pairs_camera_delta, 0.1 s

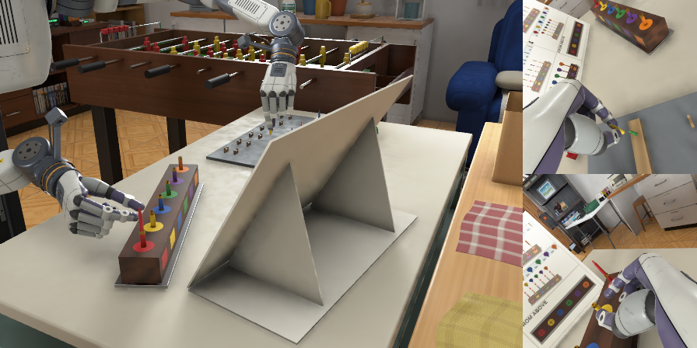R -206 59 795, 96 26 7, -4 40 -92, 8, tips 15 30 124, 15 64 126, 7 43 74, -10 40 66, -21 39 60. L 23 -119 1156, 0 92 40, 23 -39 89, 0, tips 15 -39 125, 16 -55 125, 7 -45 64, -10 -43 57, -22 -41 52. Base. Camera 448, 0 -92 -40

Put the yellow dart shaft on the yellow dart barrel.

R: grip=+1 thumb thumb_x=+0 thumb_y=+0 thumb_z=+0 index index_x=+0 index_y=+0 index_z=-1 middle middle_x=+0 middle_y=+0 middle_z=+0 ring ring_x=+0 ring_y=+0 ring_z=+0 little little_x=+0 little_y=+0 little_z=-1 | L: position x=-19 y=-5 z=-43 rotation rx=-0.5 ry=-8.8 rz=-3.7 thumb thumb_x=+1 thumb_y=-6 thumb_z=-2 index index_x=+1 index_y=+6 index_z=-2 middle middle_x=+0 middle_y=+0 middle_z=+0 ring ring_x=+0 ring_y=+0 ring_z=+0 little little_x=+0 little_y=+0 little_z=+0
